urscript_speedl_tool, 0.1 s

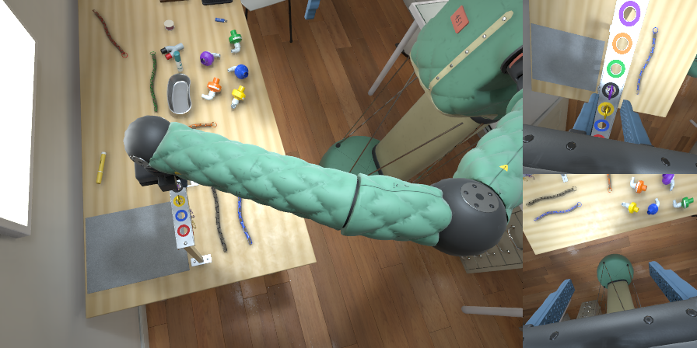R 132 476 639, 0 100 0, -22 0 98, 110. L -150 678 246, 0 100 0, 97 0 23, 33. Camera 1069, 7 92 38, 100 -8 0

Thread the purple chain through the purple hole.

speedl(in_tool([0.000, 0.001, 0.000, 0.00, 0.00, 0.00]), a=5) # right
rq_move(0) # right
speedl(in_tool([0.011, -0.008, 0.044, 0.00, 0.00, 0.00]), a=5) # left
rq_move(179) # left
